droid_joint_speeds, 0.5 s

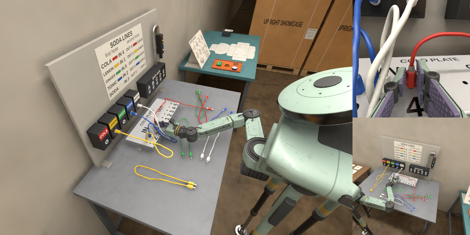R joints 78 85 -104 126 -9 -45 -88, 833 -81 76, 99 6 -15, 7 -100 3, 17. Torso joints 616. Base. Camera 247 582 915, 41 -62 -66, -84 -54 -1

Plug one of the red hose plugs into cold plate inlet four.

[-0.06, 0.14, -0.01, -0.03, 0.25, 0.02, -0.02, 1.00, -0.001, 0.000, 0.000, 0.000]
